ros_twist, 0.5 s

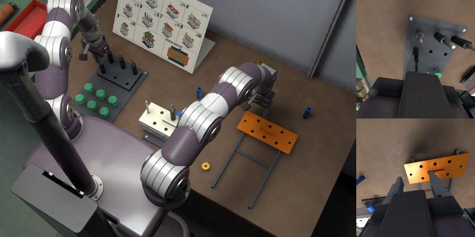R 565 -252 103, -1 0 -100, 1 -100 0, 70. L 448 385 110, 0 0 -100, 0 -100 0, 9. Base. Camera -250 -457 1573, 38 26 -89, 52 -85 -3

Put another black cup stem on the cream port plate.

right_twist: {linear: {x: 0.000, y: 0.000, z: 0.000}, angular: {x: 0.00, y: 0.00, z: 0.00}}
right_gripper: {position: 0.070}
left_twist: {linear: {x: -0.026, y: -0.120, z: 0.088}, angular: {x: 0.01, y: 0.00, z: 0.00}}
left_gripper: {position: 0.000}
cmd_vel: {linear: {x: 0.000, y: 0.000}, angular: {z: 0.000}}
